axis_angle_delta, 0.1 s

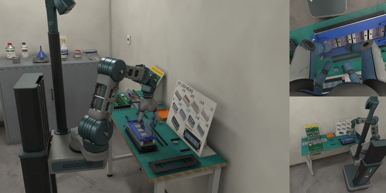R 397 93 125, 1 0 -100, 78 63 1, 54, tips 0 -37 156, 37 0 156, 0 36 156, -36 0 156. Base. Camera 92 -1200 792, 20 91 -36, 98 -20 3

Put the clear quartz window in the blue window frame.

position: -2.1 3.9 -0.3; rotation: -0.01 0.05 1.00 11.6; gripper: 3.9; thumb: 0.0 0.7 -0.2; index: -1.2 0.0 -0.4; middle: 0.0 -1.1 -0.4; ring: 1.1 0.0 -0.4
base: 0.0 0.0 0.0
